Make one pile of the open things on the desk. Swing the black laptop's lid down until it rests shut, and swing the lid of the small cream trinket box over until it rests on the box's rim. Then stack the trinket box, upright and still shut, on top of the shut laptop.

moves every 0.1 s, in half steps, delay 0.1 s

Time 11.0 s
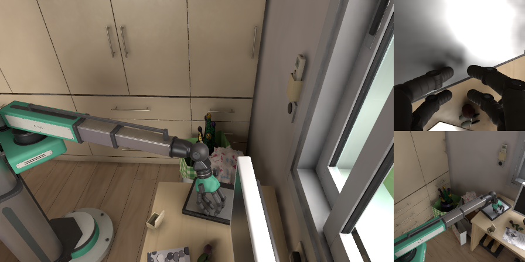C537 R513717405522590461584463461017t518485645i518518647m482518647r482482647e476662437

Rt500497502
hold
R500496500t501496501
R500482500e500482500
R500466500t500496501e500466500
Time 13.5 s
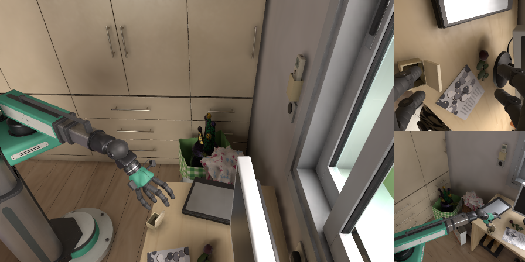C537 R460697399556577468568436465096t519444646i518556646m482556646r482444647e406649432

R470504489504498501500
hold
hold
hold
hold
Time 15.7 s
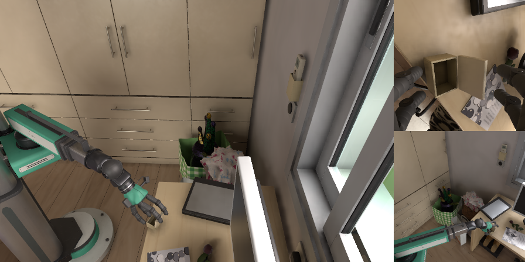C537 R454717397555578471569438463090t519448646i518554647m482554647r482446647e400669429

R503512503506500509500t500504500i500488500m500488500r500512500
R495508505t500502500i500488500m500488500r500512500
R491506506501500504500t500504500i500488500m500488500r500512500
R487506505501500504500t500508500i500495500m500495500r500505500
R487504505t500512500i500495500m500495500r500505500
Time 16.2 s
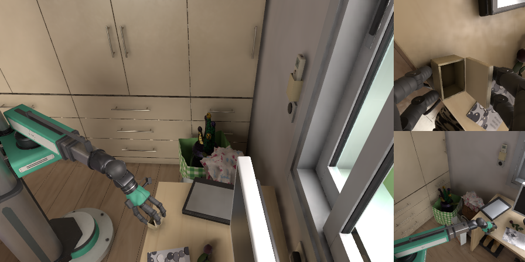C537 R454720398550582473573443461060t519458646i518535647m482535647r482465647e402669428

R484502508502500501500t500502500i500495499m500495499r500505499
R480504511503500503500t500504499i500488498m500488498r500512498
R482508511504500507500
R485508508504500507500t500505500i500491499m500491499r500509499
R493506504503500505500t500502501i500506502m500506502r500494502
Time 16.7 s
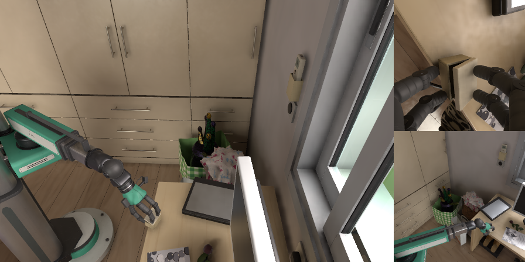C537 R449721401547585475575447460040t519468646i518524645m482524645r482476645e400669430

Ri500505501m500505501r500492502
Ri500504501m500504501
Rr500497500
hold
hold
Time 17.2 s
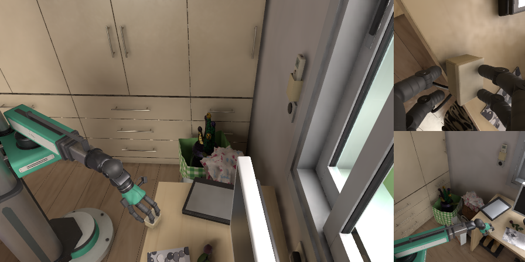C537 R448722401546586476576448460046t519470647i518532647m482532647r482471647e399669430

Ri500498500m500498500
R502498500m500497500
R502486500i500497500e504484499
R502474500i500497499m500497499e504472499
R500468500i500499500e502468500
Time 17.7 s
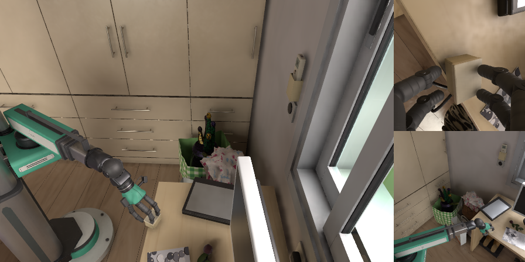C537 R448721401545586476576449459045t519470647i518531647m482531647r482470647e400668430

R500476500m500499500e500476500
Rm500501500
hold
hold
hold
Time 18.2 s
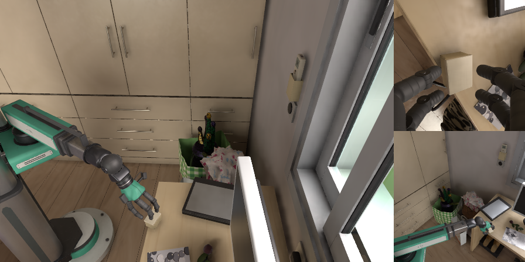C537 R448716401545586476576449459044t519470647i518530647m482530646r482470647e400663430

R507510496504500509500t500498500i500502500m500502500r500497500
R513520495509500520500t500492500i500508500m500508500r500491500
R516526492513498526500r500492500
R513524493515498527500m500506500
R511520495515498527500
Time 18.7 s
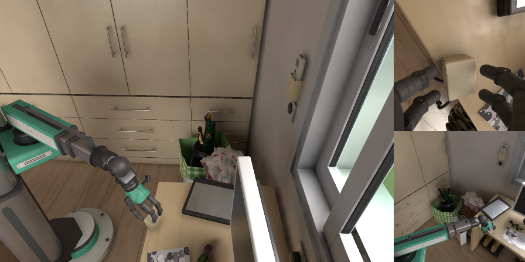C537 R450720400534592482582461457056t519464647i518536647m482536646r482464647e408663425

R509516496513498528500
R507514496514498530500
R505510497515500527500
R504506499514500523500
R502502500511498518500
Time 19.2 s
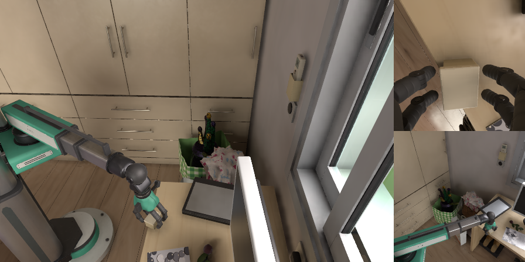C537 R452724400509600495589490455059t519462647i518538647m482538646r482462647e425663416

hold
R500500500501500504500
hold
hold
Rt500504500i500495500m500496500r500504500
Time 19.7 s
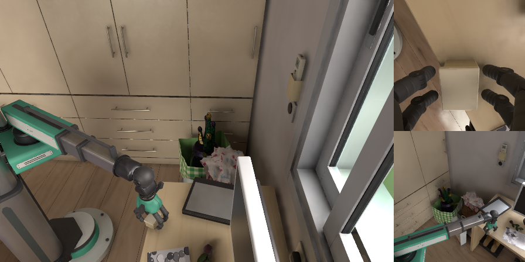C537 R452724400500600500590500455059t519462647i518538647m482538646r482462647e431663413

Rt500512500i500488500m500488500r500512500
Rt500512500i500488500m500488500r500512500
Rt500512500i500488499m500488500r500512500
Rt500505500i500494499m500495500r500506500
Rt500502499i500497499m500498499r500502499
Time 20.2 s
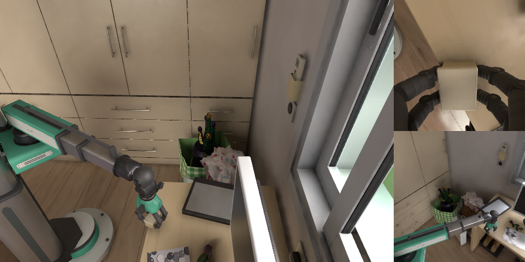C537 R452724400500600500590500455037t519474647i518527647m482527647r482474647e431663413

Rt500505498i500491498m500493498r500507498
Rt500507498i500489497m500491497r500509497
Rm500491498
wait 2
R500496500
R500482500e498482499
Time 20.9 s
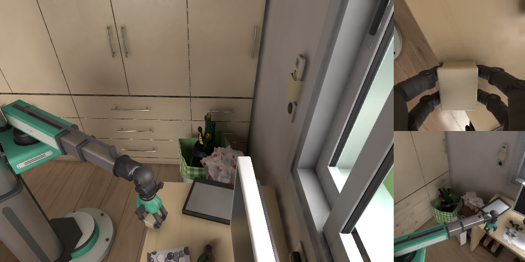C537 R452724400500600500590500455036t519475647i518526647m482527646r482475646e431663413

R500466500e498466499
R500454500e498458500
R500454500e498456500
R500462500e498464500
R500480500e498480500
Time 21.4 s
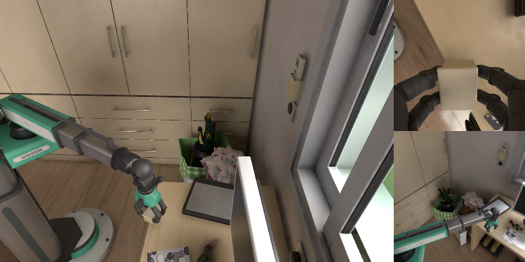C537 R452714400500600500589500455036t519475647i518526647m482527646r482475646e431654413

hold
hold
R525502508
R550500518
R574500524
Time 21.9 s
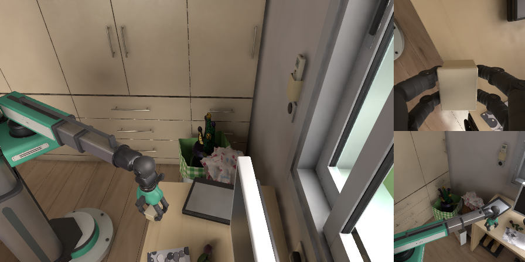C537 R456713401500600500589500455036t519475647i518526647m482527646r482475646e433652414

R588500529
R595500532
R593500532
R593500532
R593500534
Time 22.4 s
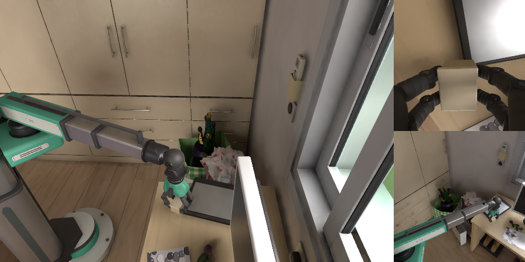C537 R480713410499600500589500455036t519475647i518526647m482527646r482475646e455651420

R593500532
R593500532
R593500532
R590500531
R572500525
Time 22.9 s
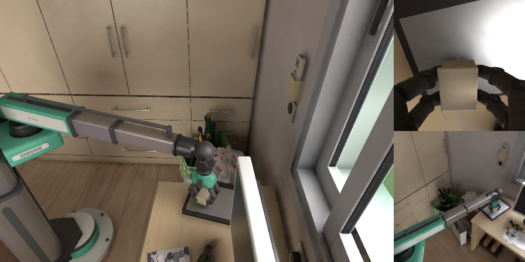C537 R506713419499600500589500455036t519475647i518526647m482527646r482475646e480651427

R552500518
R525500510
R507500504
hold
hold
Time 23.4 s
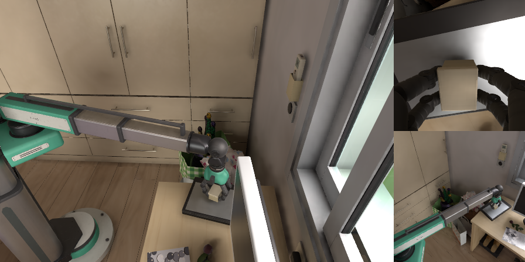C537 R515713422500600500589500455036t519475647i518526647m482527646r482475646e492651430

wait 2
R500504500
R500516500e498516499
R500526500e498526499
R500526500e498526500
R500514500e498514500
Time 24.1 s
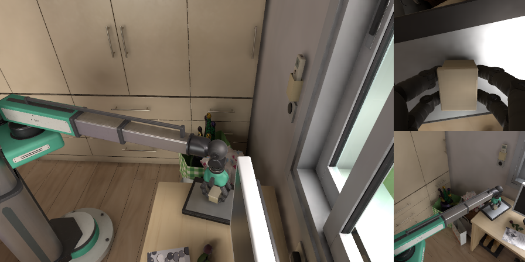C537 R515716422500600500589500455036t519475647i518526647m482527646r482475646e492655430

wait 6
Rt500506498i500491498m500492498r500507499
Rt500503499i500496499m500496499r500503499
Rt500499500i500501500m500501500r500499500
Rt500498500i500502500m500502500r500498500
Rt500497500i500503500m500503500r500497500
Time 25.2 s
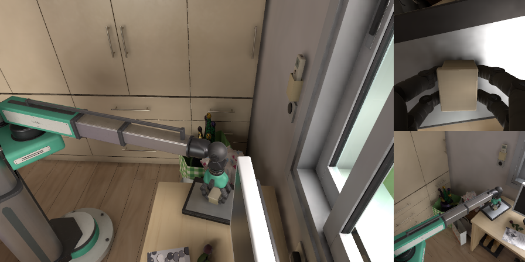C537 R515718422500600500590500455039t519473647i518528647m482528646r482473646e492656430

Rt500496500i500504500m500504500r500496500
Rt500491500i500509500m500509500r500491500
Rt500491500r500491500
hold
hold
hold
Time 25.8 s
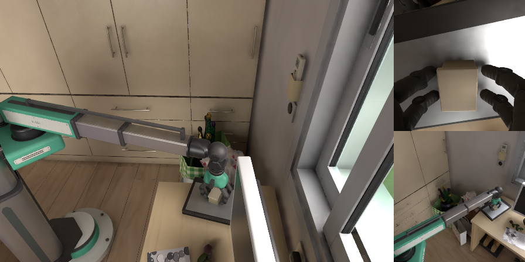C537 R515718422500600500589500455058t519463647i518537647m482537646r482464646e492656430

hold
R500498500
R500490500e500490500
R500474500e500474500
R500458500e500462500
R500446500e500456500
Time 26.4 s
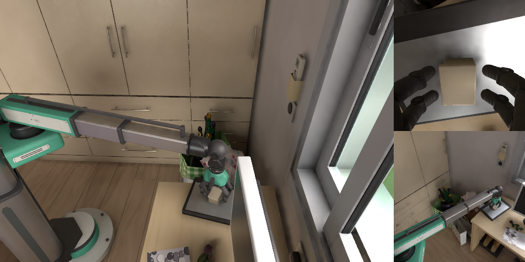C537 R515714422500600500589500455059t519462647i518537647m482537646r482463646e492654430

R500442500e500456500
R500444500e500458500
R500444500e500458500
R500446500e500458500
R500456500e500458500
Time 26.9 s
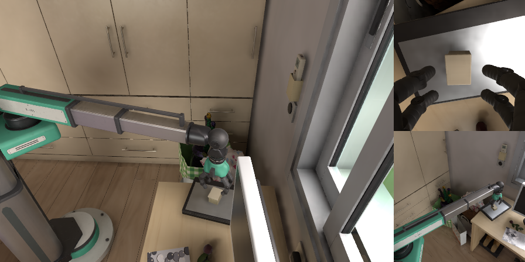C537 R515701422500600500589500455059t519462647i518537647m482537646r482463646e492641430

R500474500e500474500
hold
hold
hold
hold
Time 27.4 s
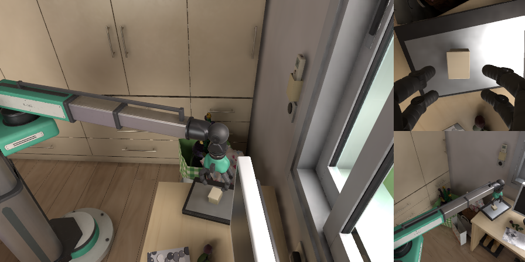C537 R515697422500600500589500455059t519462647i518537647m482537646r482463646e492635430

hold
hold
hold
hold
hold
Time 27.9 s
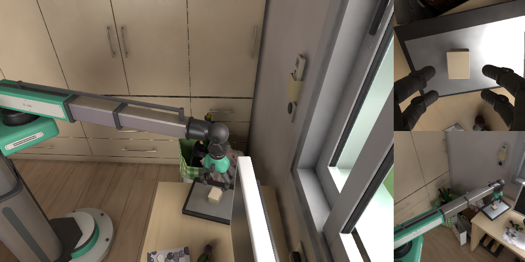C537 R515697422500600500589500455059t519462647i518537647m482537646r482463646e492635430

hold
